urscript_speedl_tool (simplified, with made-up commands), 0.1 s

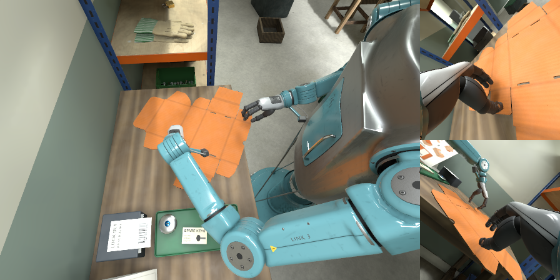R 173 631 457, -58 81 -9, -80 -59 -13, 30, tips 15 24 124, 21 69 125, 4 69 125. L -103 647 341, -8 100 3, 19 5 -98, 50, tips 15 -14 124, 21 -79 125, 4 -80 125. Base. Camera 684, 2 87 49, 100 -2 0

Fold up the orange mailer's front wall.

right: speedl(in_tool([0.020, -0.019, -0.004, -0.04, 0.08, -0.06]), a=5)
right: rq_move(175)
right: set_thumb([0.000, 0.000, 0.000])
right: set_index([0.000, 0.000, 0.000])
right: set_middle([0.000, 0.000, 0.000])
left: speedl(in_tool([0.030, -0.042, 0.007, -0.10, 0.07, 0.87]), a=5)
left: rq_move(121)
left: set_thumb([0.000, 0.000, 0.000])
left: set_index([0.000, 0.000, 0.000])
left: set_middle([0.000, 0.000, 0.000])
set_base([0.000, 0.000, 0.00])
